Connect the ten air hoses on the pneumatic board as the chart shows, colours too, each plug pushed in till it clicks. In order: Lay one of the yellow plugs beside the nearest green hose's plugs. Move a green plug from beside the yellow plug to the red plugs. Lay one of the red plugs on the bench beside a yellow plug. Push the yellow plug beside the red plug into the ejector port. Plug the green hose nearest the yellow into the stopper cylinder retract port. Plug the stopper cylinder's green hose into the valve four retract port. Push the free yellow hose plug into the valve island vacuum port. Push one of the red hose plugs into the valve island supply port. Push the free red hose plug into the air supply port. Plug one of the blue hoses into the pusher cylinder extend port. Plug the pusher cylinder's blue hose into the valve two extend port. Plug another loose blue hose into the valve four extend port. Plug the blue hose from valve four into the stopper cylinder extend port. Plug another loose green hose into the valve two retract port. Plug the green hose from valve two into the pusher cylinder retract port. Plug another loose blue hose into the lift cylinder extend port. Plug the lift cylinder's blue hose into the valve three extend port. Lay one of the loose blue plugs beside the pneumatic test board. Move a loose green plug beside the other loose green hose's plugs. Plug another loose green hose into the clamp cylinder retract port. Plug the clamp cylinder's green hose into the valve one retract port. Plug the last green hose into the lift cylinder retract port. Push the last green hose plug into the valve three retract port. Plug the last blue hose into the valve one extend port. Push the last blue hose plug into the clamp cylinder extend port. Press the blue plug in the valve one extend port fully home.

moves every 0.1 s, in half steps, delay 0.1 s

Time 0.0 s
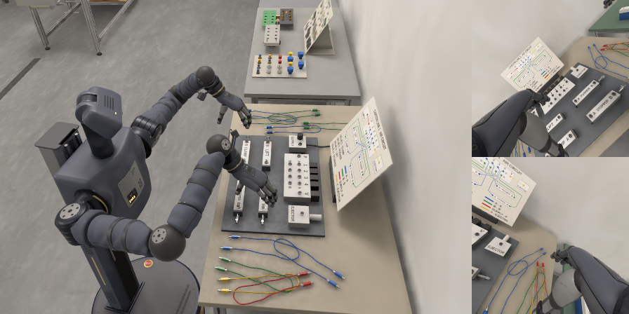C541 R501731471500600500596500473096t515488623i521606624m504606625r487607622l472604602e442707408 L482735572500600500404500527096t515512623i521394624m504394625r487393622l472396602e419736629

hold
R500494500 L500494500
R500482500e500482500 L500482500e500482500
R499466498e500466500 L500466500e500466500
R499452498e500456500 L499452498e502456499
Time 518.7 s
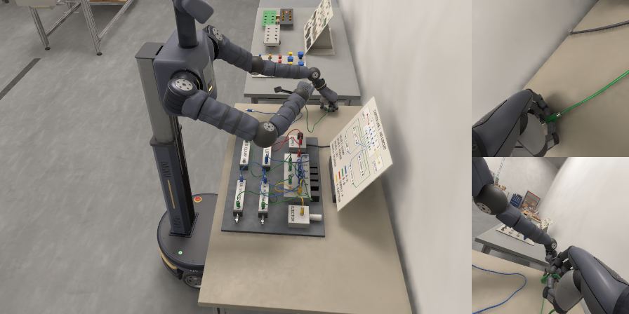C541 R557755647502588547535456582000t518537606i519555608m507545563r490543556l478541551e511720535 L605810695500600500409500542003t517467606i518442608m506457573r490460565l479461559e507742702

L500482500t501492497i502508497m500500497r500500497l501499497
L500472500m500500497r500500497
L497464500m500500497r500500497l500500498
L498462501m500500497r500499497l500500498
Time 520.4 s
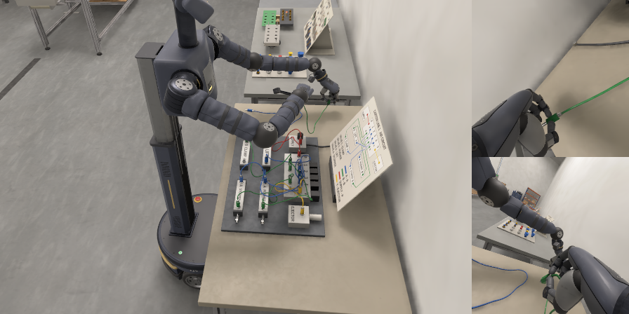C541 R556758644503590543537459583000t518537606i519555608m507545563r490543556l478541551e511719533 L604795694500600499409500542002t518466606i518443608m506455562r490458556l478458551e505740708

R463540435478516504500 L449430453465490514500
R457540427478522504500 L437440440456486518500
R447530430479530506500 L429452433450484520500
R437512440480540507500 L427456430448484517500
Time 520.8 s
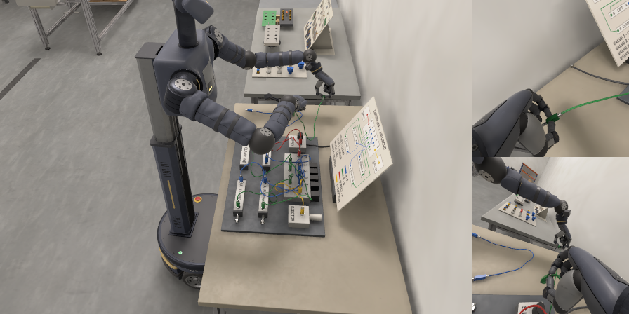C541 R547766629505596528550473583000t518537606i519555608m507545563r490543556l478541551e507717522 L592781682491596472406501533002t518466606i518443608m506455562r490458556l478458551e498741715

R427494457484546509500 L427456430447486516500
R418480475487550512500 L425458431447486516500
R418490485490550513500 L425460431445484514500
R422520489492548513500 L426462428444484512500
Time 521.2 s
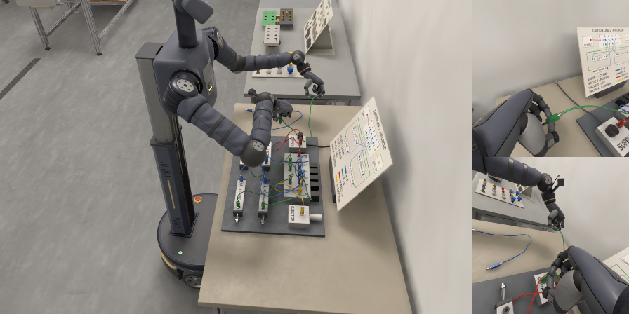C541 R531765620505599516577486563000t518537605i519555608m507545563r490543556l478541551e500726515 L576770666486576437402501522002t518466606i518443608m506455562r490458556l478458551e484747717

R437552493494538512500e481552527 L428464432447486510500
R462574496495522506500 L434466437452488506500
R484574499497510502500 L448472449461490505500
R493560500 L462480463471492505500
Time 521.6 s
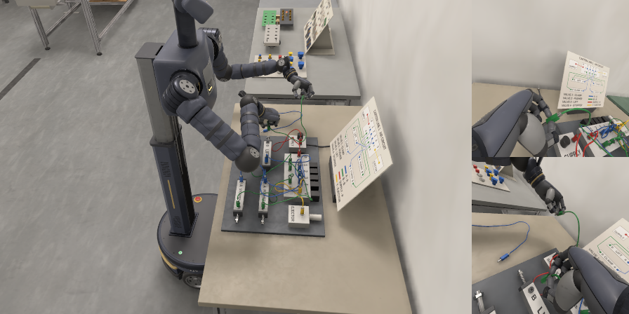C541 R520777618502599512590493543000t518537605i519555608m507545563r490543556l478541551e495737520 L561762651491548413401501511002t518466606i518443608m506455562r490458556l478458551e467756713

R497536500498500501500 L477488477481496502500
R500516500 L490496490491498502500
hold
hold
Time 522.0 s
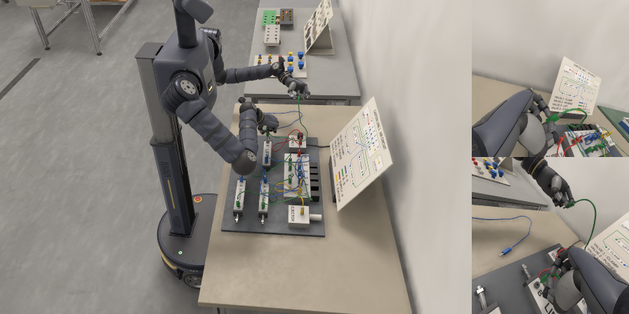C541 R520783618502599511590493543000t518537606i519555608m507545563r490543556l478541551e492741520 L557759647493537407400501508002t518466606i518443608m506455562r490458556l478458551e460760709

hold
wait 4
R500512500494500499500
R500524503489500498500
R500524503492500499500
